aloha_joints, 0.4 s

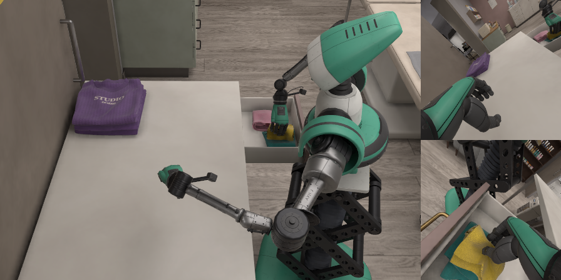R joints 53 94 -93 115 112 -48 -107, 229 -348 731, 3 -9 -100, -27 96 -10, 8, tips 18 31 125, 22 54 127, 3 53 128, -12 47 122, -28 49 109. L joints 45 74 -35 96 115 -62 -52, 505 313 975, 11 -18 -98, -50 84 -21, 46, tips 15 -16 124, 21 -77 125, 4 -77 125, -13 -78 122, -27 -80 109. Torso joints 255. Base. Camera 134 1310 2139, 19 -72 -67, -97 -26 1
[0.787, 1.297, -0.605, 1.671, 2.011, -1.084, -0.911, 0.48, 0.015, -0.016, 0.124, 0.021, -0.077, 0.125, 0.004, -0.077, 0.125, -0.013, -0.078, 0.122, -0.027, -0.080, 0.109, 0.921, 1.641, -1.625, 2.003, 1.962, -0.835, -1.868, 0.08, 0.018, 0.031, 0.125, 0.022, 0.054, 0.127, 0.003, 0.053, 0.128, -0.012, 0.047, 0.122, -0.028, 0.049, 0.109, 0.255, 0.000, 0.000, 0.000]

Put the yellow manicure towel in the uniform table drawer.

[0.787, 1.297, -0.605, 1.671, 2.011, -1.085, -0.911, 0.48, 0.015, -0.016, 0.124, 0.021, -0.078, 0.125, 0.004, -0.078, 0.125, -0.013, -0.078, 0.122, -0.028, -0.080, 0.109, 0.920, 1.636, -1.629, 1.976, 2.021, -0.850, -1.925, 0.01, 0.021, 0.078, 0.101, 0.018, 0.026, 0.113, 0.005, 0.035, 0.119, -0.012, 0.047, 0.121, -0.028, 0.049, 0.109, 0.255, 0.000, 0.000, 0.000]
